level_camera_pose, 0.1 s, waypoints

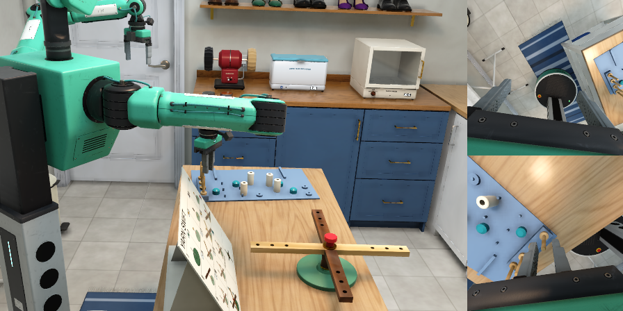R -65 683 1592, 1 100 0, -49 1 -87, 24. L -378 387 2017, 0 100 0, 80 0 -60, 110. Base. Camera 818, 1 37 93, 100 -4 0
R484671648501600500451501413024 L405597754500600500580500440110 B500500500

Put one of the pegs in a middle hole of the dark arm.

R480673652501600500458501409024
